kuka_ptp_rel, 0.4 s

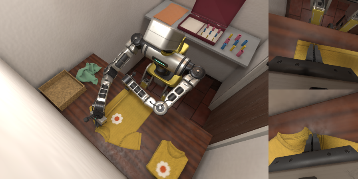R joints 57 12 -48 64 34 -85 34, 617 -120 837, 34 0 -94, -1 -100 0, 3. L joints 68 -6 -91 93 -94 90 -81, 231 -118 837, -31 0 -95, 1 100 -1, 3. Torso joints 388. Base. Camera 695 233 1811, -41 -30 -86, -63 78 3

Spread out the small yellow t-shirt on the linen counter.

R: PTP_REL {A1 2.49, A2 0.49, A3 1.28, A4 2.90, A5 1.09, A6 -4.87, A7 0.26}
R: GRIP(1.3)
L: PTP_REL {A1 3.12, A2 0.10, A3 3.69, A4 2.61, A5 3.45, A6 2.78, A7 2.24}
L: GRIP(0.4)
